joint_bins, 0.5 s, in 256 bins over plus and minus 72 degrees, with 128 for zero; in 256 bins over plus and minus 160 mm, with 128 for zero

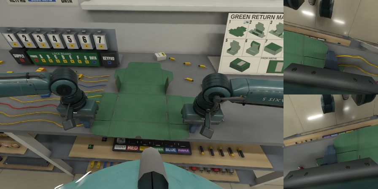R joints 87 48 -101 123 -100 80 -105, 365 -167 12, 1 0 -100, -1 100 0, 0. L joints 91 59 -106 124 82 -78 67, 362 227 12, -1 1 -100, -1 100 1, 0. Torso joints 255. Base. Head 3 46. Camera 110 5 445, 70 4 -71, 6 -100 0

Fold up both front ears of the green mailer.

131 126 131 128 132 131 130 0 130 126 131 129 132 125 130 1 128 128 128 128 128 128
